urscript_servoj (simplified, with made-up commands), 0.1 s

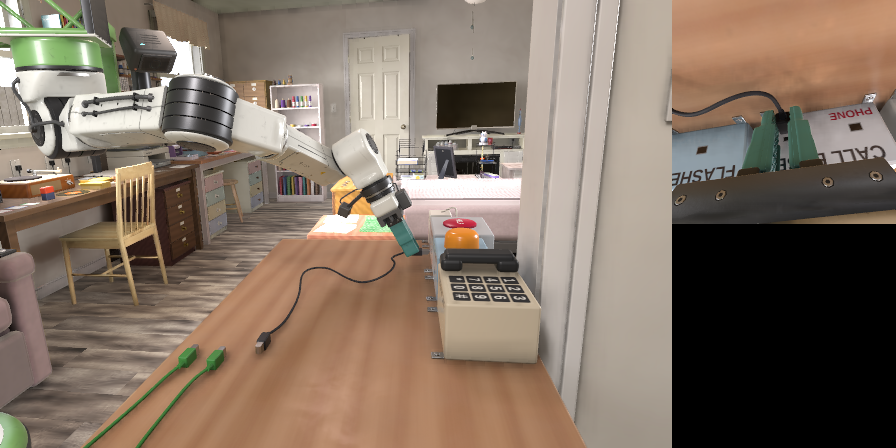R joints 55 94 -110 102 60 -63 83, 958 -160 892, 43 -20 -88, 42 91 0, 15. Torso joints 358. Base. Camera 583 -979 1171, 25 94 -24, 96 -27 -3
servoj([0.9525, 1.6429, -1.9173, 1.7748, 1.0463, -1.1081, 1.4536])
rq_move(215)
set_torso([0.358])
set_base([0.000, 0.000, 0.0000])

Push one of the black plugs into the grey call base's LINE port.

servoj([0.9377, 1.6416, -1.9205, 1.7359, 1.0577, -1.0935, 1.4317])
rq_move(255)
set_torso([0.360])
